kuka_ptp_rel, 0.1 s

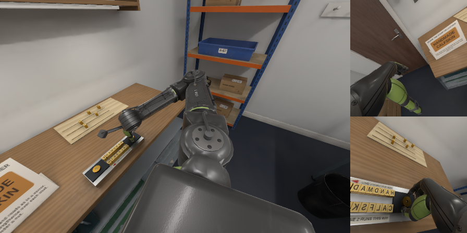R joints 92 78 -110 130 41 -78 98, 399 -358 47, -1 0 -100, 81 -58 -1, 19, tips 16 24 124, 15 69 126, 7 45 63, -10 43 56, -22 41 51. L joints 94 81 -44 122 93 -104 39, 349 352 344, 0 0 -100, -100 0 0, 96, tips 15 12 123, 21 -106 124, 4 -106 125, -13 -107 122, -28 -104 102. Torso joints 366. Base. Head -70 42. Camera 49 -78 541, 25 -70 -67, -94 -34 0

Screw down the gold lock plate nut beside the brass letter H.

R: PTP_REL {A1 -0.06, A2 2.93, A3 0.47, A4 -1.02, A5 2.68, A6 7.66, A7 -12.26}
R: GRIP(22.6)
R: SET_middle({middle_x 0.0, middle_y -0.7, middle_z 1.6})
R: SET_ring({ring_x 0.0, ring_y -0.3, ring_z 1.8})
R: SET_little({little_x 0.5, little_y -1.0, little_z 1.8})
